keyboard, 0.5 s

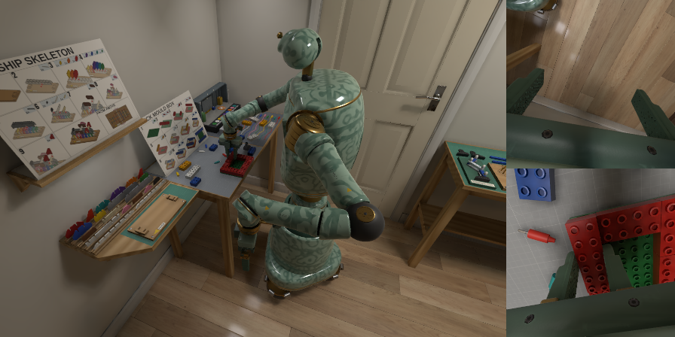R -114 759 1095, 0 100 0, 94 0 -33, 31. L -10 709 481, 0 100 0, -18 0 -98, 110. Base. Camera 792, 0 61 79, 100 0 0

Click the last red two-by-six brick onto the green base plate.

R> f11 s1 x10
